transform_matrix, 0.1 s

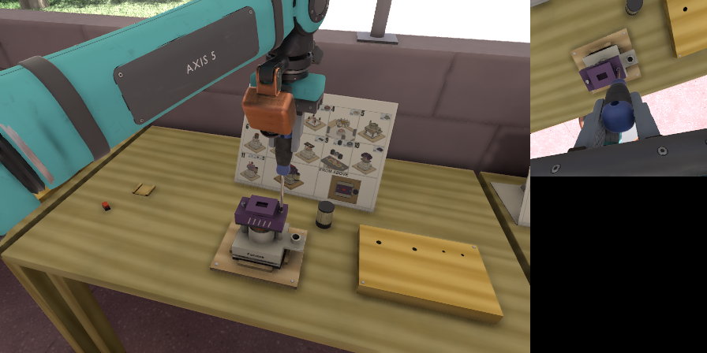R 588 -156 1154, 0 0 -100, 4 -100 0, 31. Camera 138 -316 1434, 73 32 -60, 41 -91 1
matrix: 0.999 0.038 -0.004 0.588 0.038 -0.999 -0.005 -0.156 -0.004 0.005 -1.000 1.154; gripper: 0.031

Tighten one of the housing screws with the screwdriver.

matrix: 0.989 0.145 -0.005 0.589 0.145 -0.989 -0.005 -0.156 -0.005 0.004 -1.000 1.157; gripper: 0.022
